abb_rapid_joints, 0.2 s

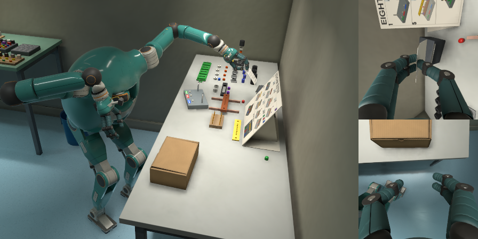R joints 128 110 -73 127 -71 81 -68, 439 -296 197, 32 16 -93, 46 -89 1, 60, tips 0 -40 145, 12 38 147, -12 38 147. L joints 125 135 -96 115 -111 39 -140, 502 603 202, 81 27 -53, -50 -16 -85, 0, tips 0 4 144, 12 -7 146, -12 -7 146. Torso joints 352. Base. Camera 1306 -997 943, -53 66 -53, 77 64 3
T_ROB_R: MoveAbsJ [128.1,109.6,-72.8,127.3,-70.7,80.6,-68.4], vmax, fine, tool0;
T_ROB_R: g_MoveTo 60.3;
T_ROB_R: Set_thumb [0.0,-39.8,145.0];
T_ROB_R: Set_index [11.5,37.6,146.8];
T_ROB_R: Set_middle [-11.5,37.6,147.0];
T_ROB_L: MoveAbsJ [124.5,135.2,-95.5,115.0,-111.0,38.9,-139.9], vmax, fine, tool0;
T_ROB_L: g_MoveTo 0.0;
T_ROB_L: Set_thumb [0.0,4.4,143.7];
T_ROB_L: Set_index [11.5,-7.4,145.9];
T_ROB_L: Set_middle [-11.5,-6.9,146.1];
Set_torso [351.8];
Set_base [0.0,0.0,0.0];

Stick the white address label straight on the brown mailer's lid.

T_ROB_R: MoveAbsJ [128.0,109.7,-72.9,127.2,-70.7,80.5,-68.6], vmax, fine, tool0;
T_ROB_R: g_MoveTo 60.5;
T_ROB_R: Set_thumb [0.0,-40.1,144.7];
T_ROB_R: Set_index [11.5,37.4,146.8];
T_ROB_R: Set_middle [-11.5,37.2,147.1];
T_ROB_L: MoveAbsJ [124.5,135.0,-95.5,115.1,-111.2,39.1,-139.7], vmax, fine, tool0;
T_ROB_L: g_MoveTo 0.2;
T_ROB_L: Set_thumb [0.0,-10.7,136.2];
T_ROB_L: Set_index [11.5,10.5,136.7];
T_ROB_L: Set_middle [-11.5,10.2,137.1];
Set_base [3.6,-28.5,1.2];
